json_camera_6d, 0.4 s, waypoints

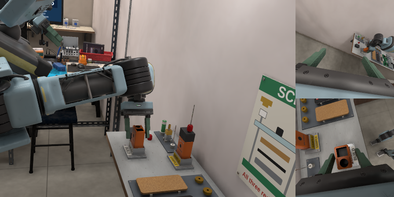R -36 133 1034, 4 99 -15, -95 -1 -32, 62. L -384 -246 1226, 67 69 27, 36 1 -93, 110. Base. Camera 552, 12 -93 -34
{"right": {"position": [-0.036, 0.133, 1.034], "rotation": [0.315, -0.156, -0.936, -0.948, -0.010, -0.317], "gripper": 0.062}, "left": {"position": [-0.384, -0.246, 1.226], "rotation": [0.644, -0.727, 0.239, 0.361, 0.013, -0.933], "gripper": 0.110}, "base": [0.000, 0.000, 0.000]}

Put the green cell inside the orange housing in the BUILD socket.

{"right": {"position": [-0.038, 0.047, 1.039], "rotation": [0.491, -0.198, -0.848, -0.854, 0.083, -0.514], "gripper": 0.062}, "left": {"position": [-0.384, -0.246, 1.226], "rotation": [0.644, -0.727, 0.239, 0.361, 0.013, -0.933], "gripper": 0.110}, "base": [0.000, 0.000, 0.000]}
